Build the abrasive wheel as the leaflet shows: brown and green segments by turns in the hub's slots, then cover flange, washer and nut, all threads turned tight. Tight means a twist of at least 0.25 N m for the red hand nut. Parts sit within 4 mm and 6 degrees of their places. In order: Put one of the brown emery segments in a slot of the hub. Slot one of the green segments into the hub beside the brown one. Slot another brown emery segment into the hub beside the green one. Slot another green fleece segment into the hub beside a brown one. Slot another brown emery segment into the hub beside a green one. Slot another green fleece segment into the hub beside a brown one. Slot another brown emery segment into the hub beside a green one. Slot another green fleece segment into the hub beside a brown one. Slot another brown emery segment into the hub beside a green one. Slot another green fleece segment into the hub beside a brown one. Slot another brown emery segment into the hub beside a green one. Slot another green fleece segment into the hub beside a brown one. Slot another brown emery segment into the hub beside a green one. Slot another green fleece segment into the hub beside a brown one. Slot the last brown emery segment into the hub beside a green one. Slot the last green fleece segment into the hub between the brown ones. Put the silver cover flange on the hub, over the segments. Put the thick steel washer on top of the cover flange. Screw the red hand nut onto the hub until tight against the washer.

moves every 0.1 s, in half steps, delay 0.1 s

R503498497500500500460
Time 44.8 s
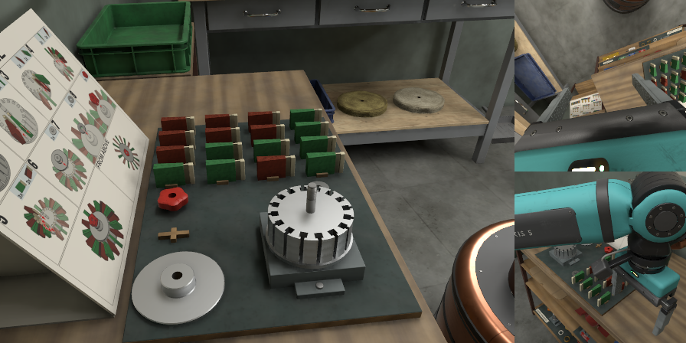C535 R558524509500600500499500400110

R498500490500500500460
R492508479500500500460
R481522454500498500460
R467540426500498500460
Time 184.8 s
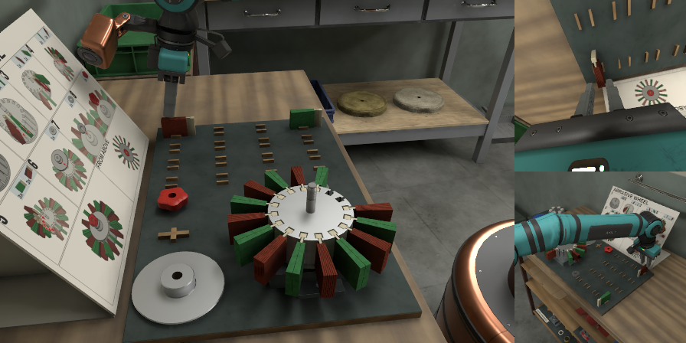C535 R455594437480598498510500401022

hold
R503510499
R503524499499498502500
R503538499
R503540499
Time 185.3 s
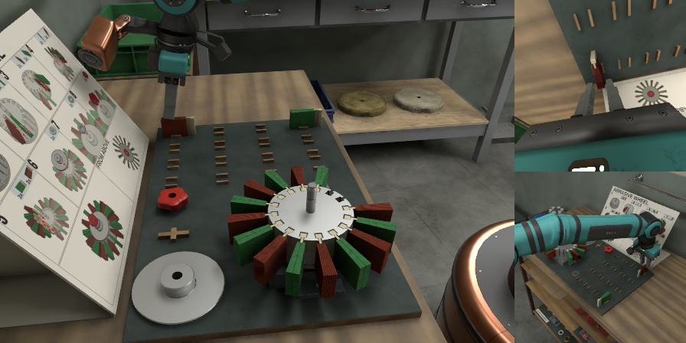C535 R455596437479598498511500401022

R503532499
R503520499
hold
hold
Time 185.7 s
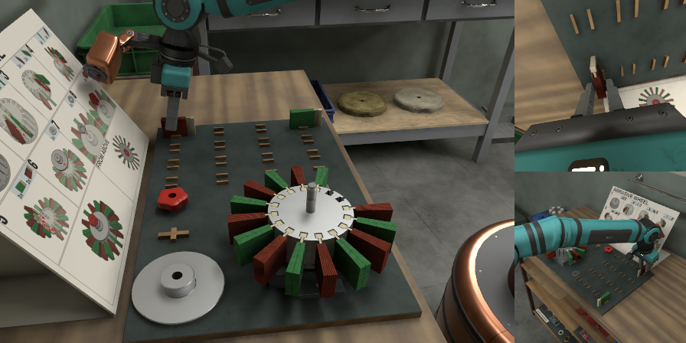C535 R456602437479598497511500401022

hold
hold
R501498498500500500478
hold
hold
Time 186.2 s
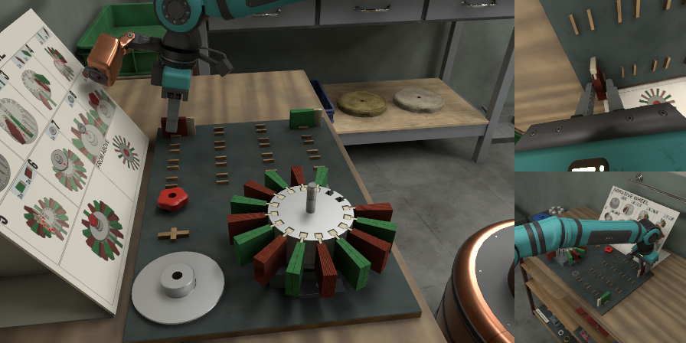C535 R456602437479598497511500401014

hold
R502486501
R502468501
R503438499
R505410498500502500500
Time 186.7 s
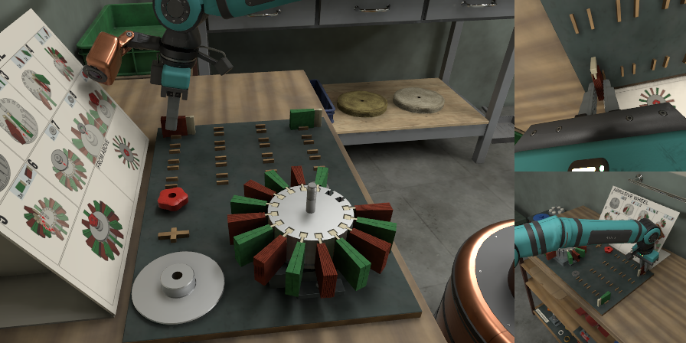C535 R456601437479598497511500401013

R516398488499512497500
R535402472498528495500
R558424449495552491500
R585452428494574489500
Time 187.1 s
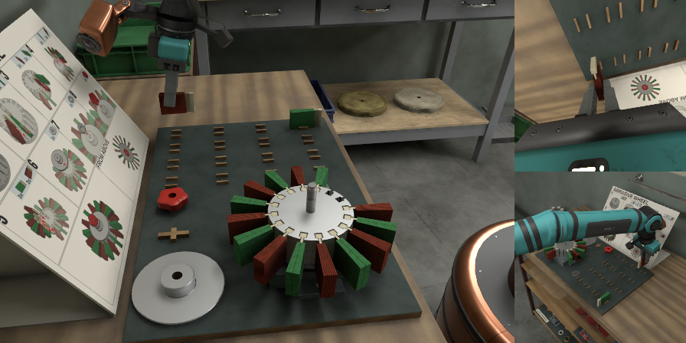C535 R457587435480598498506499400013

R603476412492592488500
R616490403493602486500
R621496401495608487500
R622498399497610488500
